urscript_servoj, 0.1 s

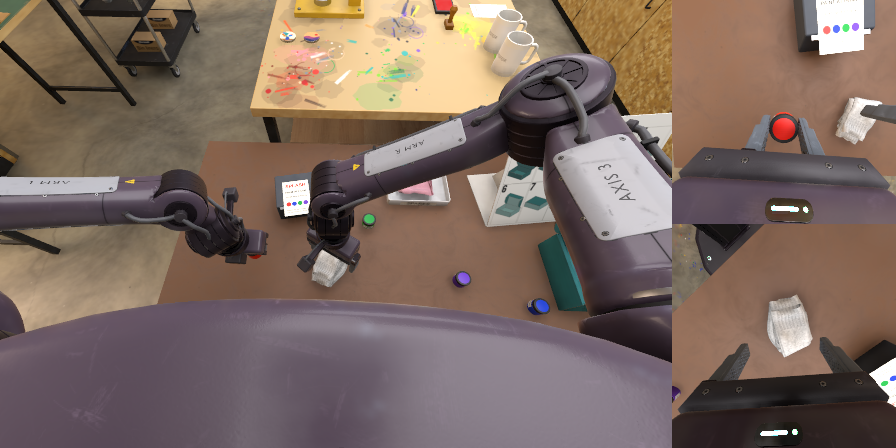R joints 88 3 -122 97 -58 -6 33, 353 23 91, 0 0 -100, 49 87 0, 101. L joints 81 63 -116 129 -55 -37 -33, 354 216 126, 26 -1 -97, 0 -100 1, 39. Torso joints 829. Base. Camera 119 5 740, 45 2 -89, 5 -100 0
servoj([1.5284, 0.0472, -2.1297, 1.6979, -1.0124, -0.1091, 0.5714]) # right
rq_move(20) # right
servoj([1.4090, 1.0916, -2.0207, 2.2431, -0.9646, -0.6417, -0.5842]) # left
rq_move(165) # left
set_torso([0.829])
set_base([0.000, 0.000, 0.0000])

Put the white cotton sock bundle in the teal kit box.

servoj([1.5247, 0.0195, -2.1642, 1.6700, -0.9783, -0.1081, 0.4865]) # right
rq_move(13) # right
servoj([1.4288, 1.1635, -2.0249, 2.2942, -0.9797, -0.6396, -0.6070]) # left
rq_move(255) # left
set_torso([0.832])
set_base([0.000, 0.000, 0.0002])
